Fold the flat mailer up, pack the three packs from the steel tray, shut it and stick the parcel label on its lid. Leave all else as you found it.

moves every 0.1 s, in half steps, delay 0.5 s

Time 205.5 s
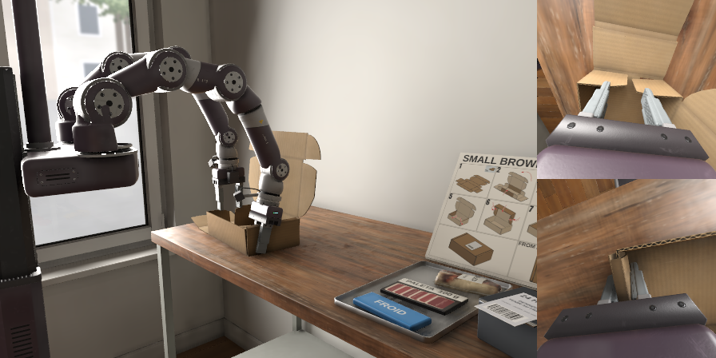C509 R491600555477596486448500585017e475486543 L468583615501600500587499549056e432467604

R486512491
R486508491
R486506491
hold
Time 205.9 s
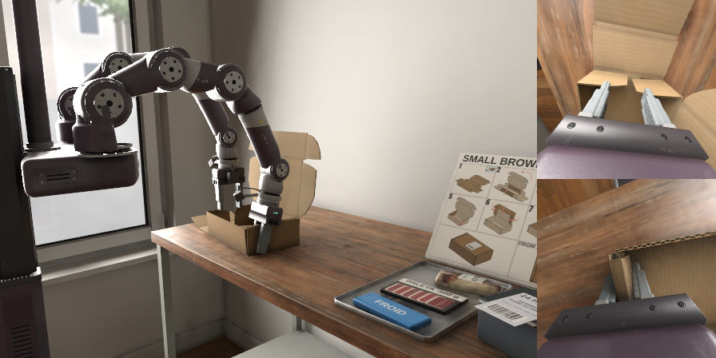C509 R490600555477596486448500585021e475486543 L468583615500600500587499549056e432467604

hold
hold
R490508492492502510500
R488506492490502516500
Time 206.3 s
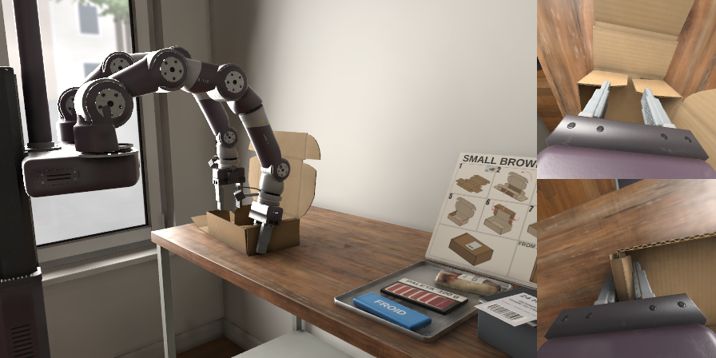C509 R490600555476596485448500585024e475486542 L468583615500600500587500549056e432467604

R490506492489500519500
R492508493489500519476
hold
R496512494492500512500
